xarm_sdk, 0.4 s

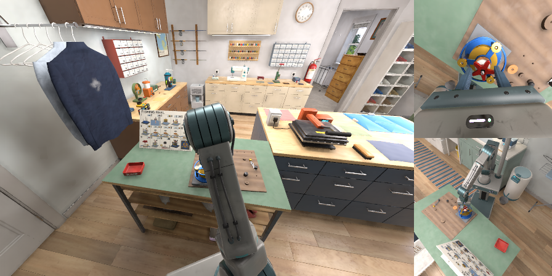R 568 -51 982, -1 1 -100, 31 -95 -1, 51. Base. Camera 23 124 1541, 78 -26 -57, -31 -95 0
arm.set_servo_cartesian([567.8, -50.8, 981.9, -179.2, 0.1, 17.9])
arm.set_gripper_position(392)
base.move(0.0, 0.0, 0.0)

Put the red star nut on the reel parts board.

arm.set_servo_cartesian([570.0, -53.2, 986.3, -179.2, -0.4, 57.4])
arm.set_gripper_position(316)
base.move(0.1, 0.0, 0.0)
